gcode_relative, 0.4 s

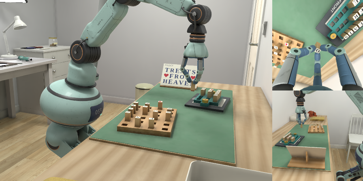R 534 -145 136, -1 0 -100, 100 4 -1, 15, tips 0 -14 146, 15 8 146, -14 7 146. Base. Camera 652 -1195 345, -31 92 -24, 94 33 3

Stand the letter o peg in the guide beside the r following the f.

G91 G1 X30.8 Y66.1 Z0.3 A0.2 B-0.2 C43.4 S0.8
